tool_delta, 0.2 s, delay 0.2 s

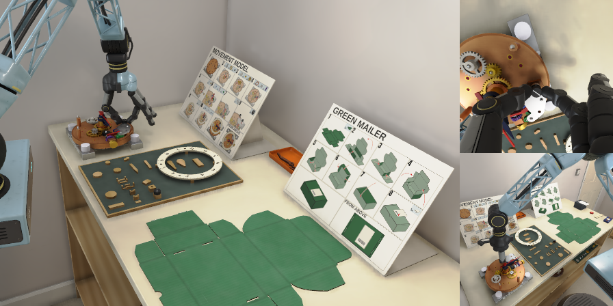R -336 723 1569, 4 100 2, 99 -4 13, 14, tips 0 -20 176, 30 101 174, 0 18 178, -30 95 177. Base. Camera 804, 2 47 88, 100 -5 0

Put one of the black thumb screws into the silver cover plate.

R500500500500500500506t500496500i500503499m500502500r500504498 B500500500
